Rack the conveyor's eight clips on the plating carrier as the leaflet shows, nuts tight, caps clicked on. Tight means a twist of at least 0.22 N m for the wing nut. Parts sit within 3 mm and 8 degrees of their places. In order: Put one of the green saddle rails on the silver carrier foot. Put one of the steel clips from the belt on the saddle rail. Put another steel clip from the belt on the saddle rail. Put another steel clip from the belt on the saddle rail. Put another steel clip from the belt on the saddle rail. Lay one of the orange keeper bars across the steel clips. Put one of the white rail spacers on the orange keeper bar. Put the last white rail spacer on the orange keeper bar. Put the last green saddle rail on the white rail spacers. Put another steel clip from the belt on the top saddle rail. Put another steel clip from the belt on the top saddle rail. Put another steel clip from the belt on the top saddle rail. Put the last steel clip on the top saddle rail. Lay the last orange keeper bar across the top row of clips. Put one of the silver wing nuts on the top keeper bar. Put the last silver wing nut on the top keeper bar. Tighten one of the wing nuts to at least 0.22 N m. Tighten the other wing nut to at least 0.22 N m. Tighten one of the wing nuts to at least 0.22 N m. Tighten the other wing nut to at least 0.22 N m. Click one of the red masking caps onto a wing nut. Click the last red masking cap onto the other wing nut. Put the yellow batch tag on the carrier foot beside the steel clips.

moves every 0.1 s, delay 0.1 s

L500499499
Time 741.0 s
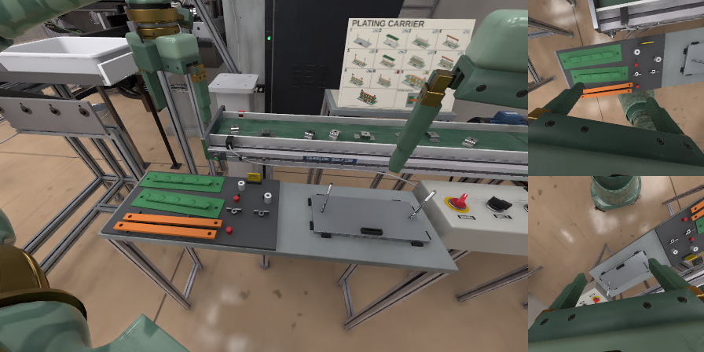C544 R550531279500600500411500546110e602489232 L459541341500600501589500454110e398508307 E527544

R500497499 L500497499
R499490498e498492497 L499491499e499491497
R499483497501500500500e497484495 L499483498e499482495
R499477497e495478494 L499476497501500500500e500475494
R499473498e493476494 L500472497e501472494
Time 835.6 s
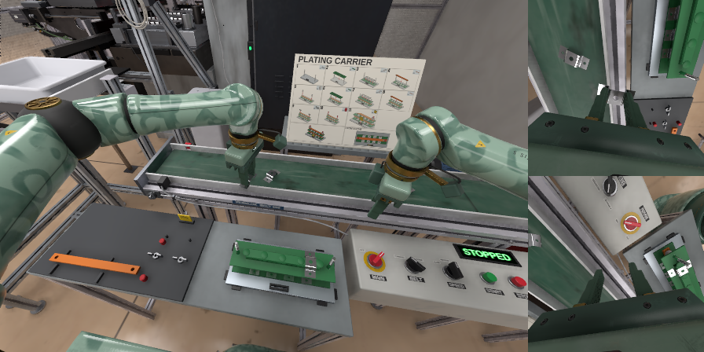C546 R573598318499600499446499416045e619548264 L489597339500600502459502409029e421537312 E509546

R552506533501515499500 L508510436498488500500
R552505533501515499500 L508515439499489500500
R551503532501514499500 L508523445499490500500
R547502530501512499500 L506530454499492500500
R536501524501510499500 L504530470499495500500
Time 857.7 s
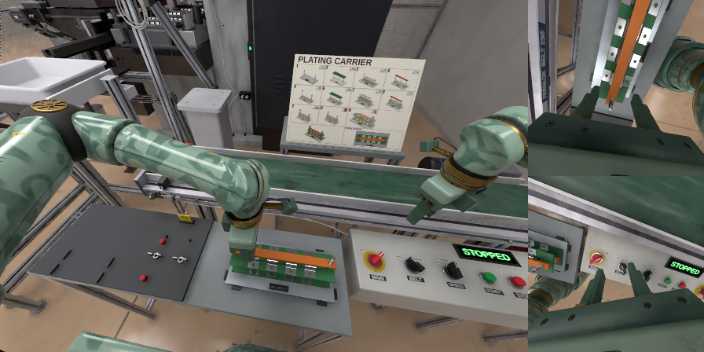C546 R590593307500600500592500539041e630530248 L491606299501600501493501400056e421538312 E509546

L472494501500476501500
L467503501500472501500e467500488
L464509501500469500500
L463514501500469500500
L463517501499468500500
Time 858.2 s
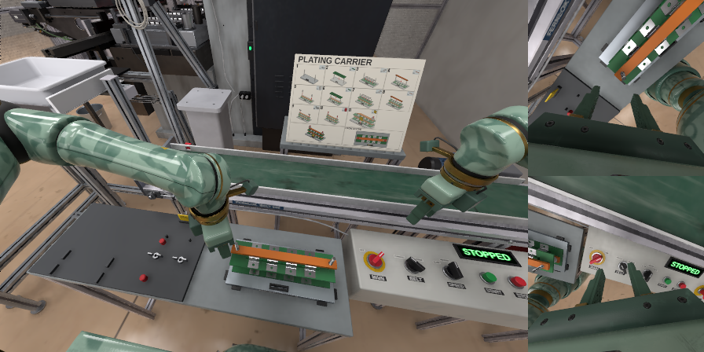C546 R590593307500600500592500539041e630530248 L474606300501600501542501409056e405535306 E509546

L463519501499468500500
L463520501500468501500
L463520500500468501500
L463520501500469500500
L464521501500470500500
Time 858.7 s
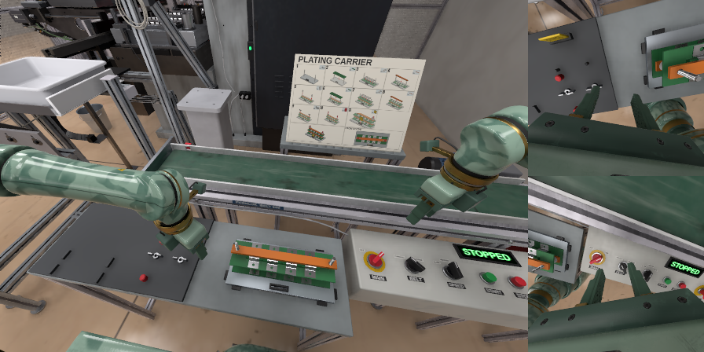C546 R590593307500600500592500539041e630530248 L454617300500600501586500449056e387539293 E509546

L469518501501474501500
L477513501501480501500
L486507500500488500500
L494503500500495500500
hold
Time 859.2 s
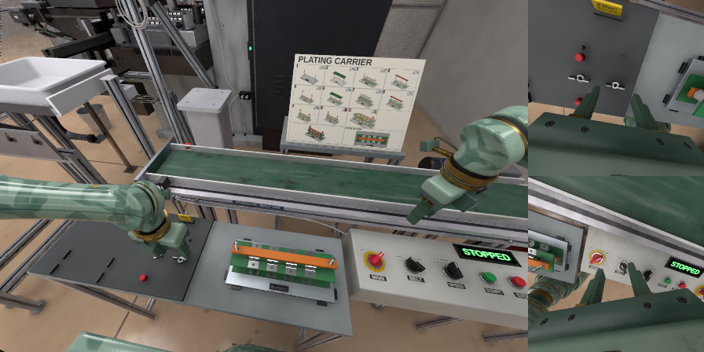C546 R590593307500600500592500539041e630530248 L441624301500600501599500483056e376542281 E509546

hold
hold
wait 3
L500508499
L500516499
L501519500
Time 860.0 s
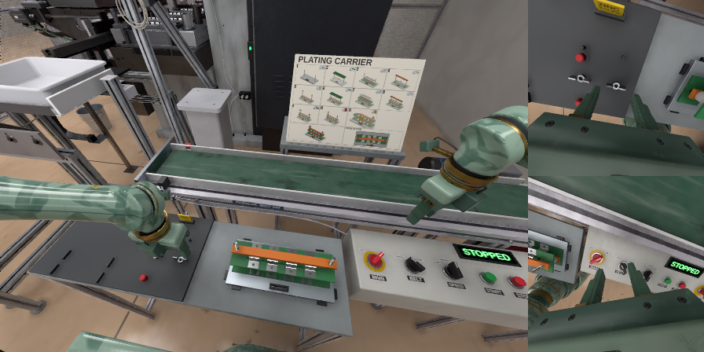C546 R590593307500600500592500539041e630530248 L441626301499600501599501483056e377543282 E509546

L500518500500499500500
L500515499
L500512499
L500507499
L500503500500500500460
